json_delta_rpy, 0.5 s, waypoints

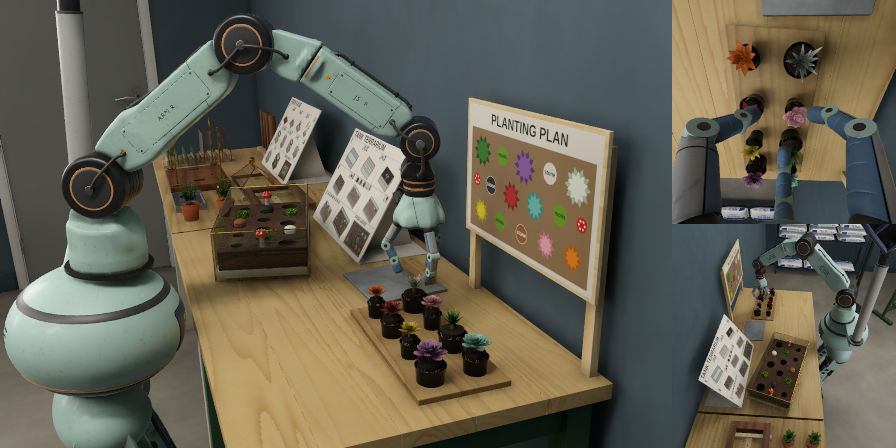R 546 -197 137, 0 2 -100, 89 -45 -1, 60, tips 0 -38 147, 33 19 147, -33 19 147. Base. Camera 60 -1293 626, 27 91 -32, 95 -30 -4

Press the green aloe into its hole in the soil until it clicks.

{"arm": {"position": {"x": 20.8, "y": -105.6, "z": -15.1}, "rotation": {"roll": -1.2, "pitch": -0.4, "yaw": 2.9}, "grip": 0.44, "thumb": {"thumb_x": 0.0, "thumb_y": -1.2, "thumb_z": 0.0}, "index": {"index_x": 1.2, "index_y": 0.8, "index_z": 0.0}, "middle": {"middle_x": -1.2, "middle_y": 0.7, "middle_z": 0.0}}, "base": {"forward": -0.1, "left": 0.0, "turn_left": 0.0}}
